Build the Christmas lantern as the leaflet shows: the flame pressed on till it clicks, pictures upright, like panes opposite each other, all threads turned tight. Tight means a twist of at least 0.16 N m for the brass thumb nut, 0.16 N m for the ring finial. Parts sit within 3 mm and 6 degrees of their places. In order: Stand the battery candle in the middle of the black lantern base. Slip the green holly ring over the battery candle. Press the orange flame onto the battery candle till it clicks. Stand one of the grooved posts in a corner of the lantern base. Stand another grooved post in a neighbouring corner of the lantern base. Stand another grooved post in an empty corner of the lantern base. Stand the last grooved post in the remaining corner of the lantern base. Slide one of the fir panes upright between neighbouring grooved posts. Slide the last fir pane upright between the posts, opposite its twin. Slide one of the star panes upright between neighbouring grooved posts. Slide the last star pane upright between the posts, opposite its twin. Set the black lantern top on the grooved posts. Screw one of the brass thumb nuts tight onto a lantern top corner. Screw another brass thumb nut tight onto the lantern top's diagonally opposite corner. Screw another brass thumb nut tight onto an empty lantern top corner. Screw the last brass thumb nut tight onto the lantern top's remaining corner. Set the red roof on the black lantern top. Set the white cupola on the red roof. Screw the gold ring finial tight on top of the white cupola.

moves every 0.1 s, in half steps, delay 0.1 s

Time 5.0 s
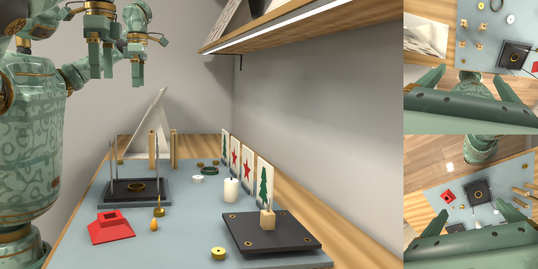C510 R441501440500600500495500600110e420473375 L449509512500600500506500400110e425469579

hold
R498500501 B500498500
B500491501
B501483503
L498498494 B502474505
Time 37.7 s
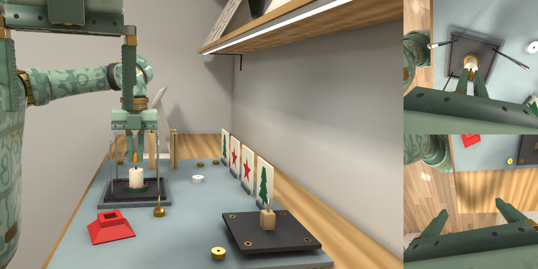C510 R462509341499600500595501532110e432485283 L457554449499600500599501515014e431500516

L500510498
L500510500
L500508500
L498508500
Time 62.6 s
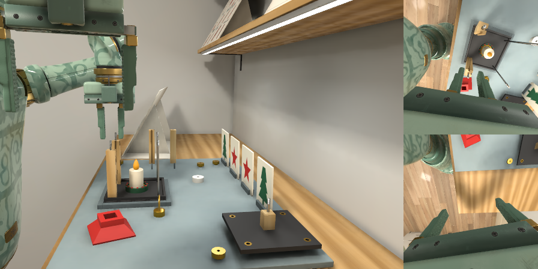C510 R462509341499600500595501532110e432485283 L446535438500600500597500523030e434490508

L503464614500448500500
L505484624502440502513
L509498629502434502500
L513504627502428500500
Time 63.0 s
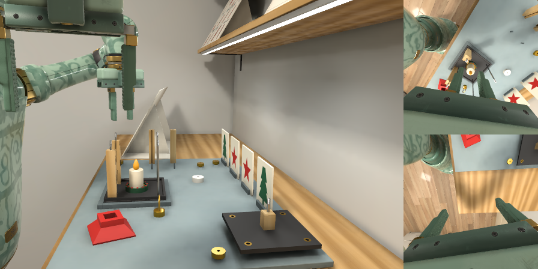C510 R462509341499600500595501532110e432485283 L447528463500600499581501559044e418488524

L515512628502426500500
L517516628502428500500
L519522626502430500500
L522528625502432500500
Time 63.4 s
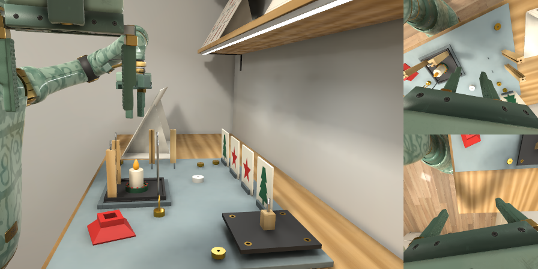C510 R462509341499600500595501532110e432485283 L451531491500600499539501592043e400494536

L520534620504438501500
L517538612504446501500
L514538593504460501500
L511536574502472500500
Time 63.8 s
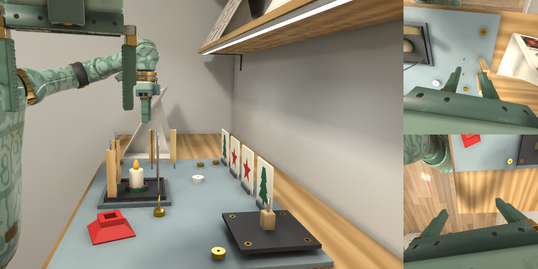C510 R462509341499600500595501532110e432485283 L455538515499600499497501600043e390500540

L507528550502482498500
L503516531502490498500
L502508514
hold
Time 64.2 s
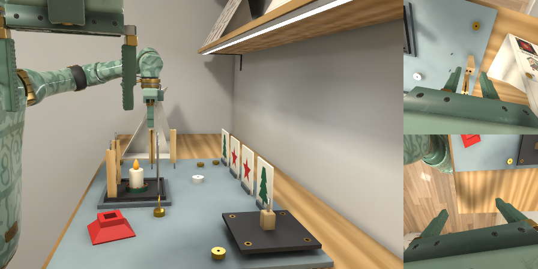C510 R462509341499600500595501532110e432485283 L456543525499600500485500599043e387502541

L500500500502500500500
hold
hold
L500514498
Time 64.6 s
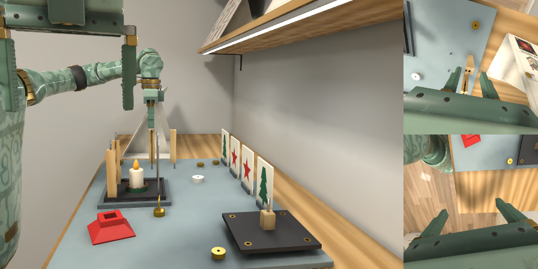C510 R462509341499600500595501532110e432485283 L456544525499600500485499599043e387502541

L501532496
L500550498
L500556498
L500544498
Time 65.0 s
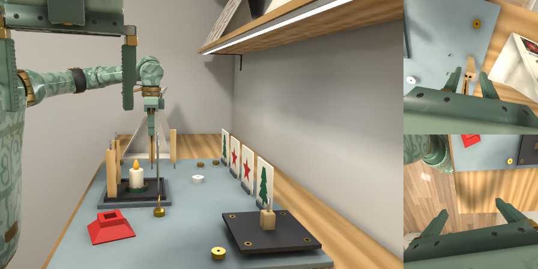C510 R462509341499600500595501532110e432485283 L456550524499600500485499599043e387504541

L500528500
L498514500
hold
hold
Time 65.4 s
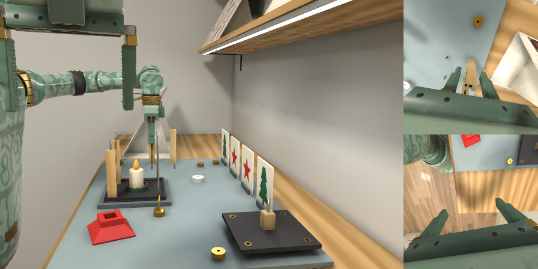C510 R462509341499600500595501532110e432485283 L456557524499600500485499599043e387506541

L500498500500500500460
L500498500500500500460
L500498500500500500460
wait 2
L498500500500500500472
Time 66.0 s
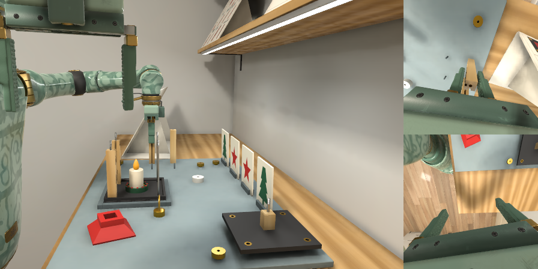C510 R462509341499600500595501532110e432485283 L456557524499600500485499599020e387506541

hold
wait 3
L498486500
L498470500
L500456498500502500500
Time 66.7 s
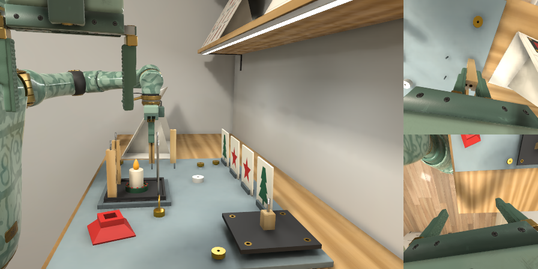C510 R462509341499600500595501532110e432485283 L456557524499600500485499599019e387506541

L501448492500506500500
L503436478500518500500
L506426460502534500500
L511422443500550500500
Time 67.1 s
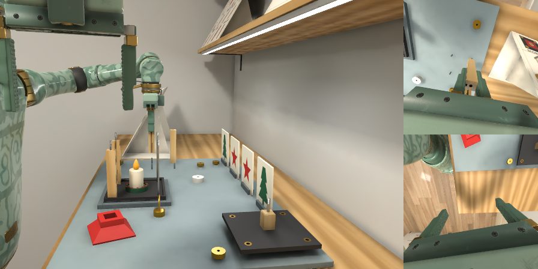C510 R462509341499600500595501532110e432485283 L457545522499600500492500600019e388503541

L515424429500562500500
L518432424500568502500
L518442424500568502500
L518448424498568500500
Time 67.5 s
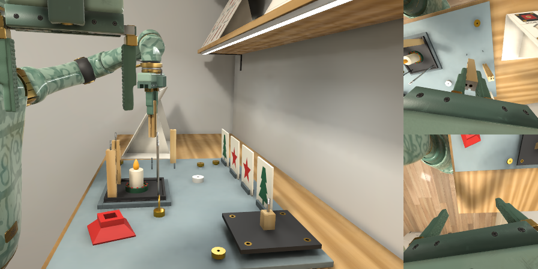C510 R462509341499600500595501532110e432485283 L460529508499600501535499594019e398494537

L516450422498570500500
L515454417498570500500
L517458414500566500500
L518468408500564500500
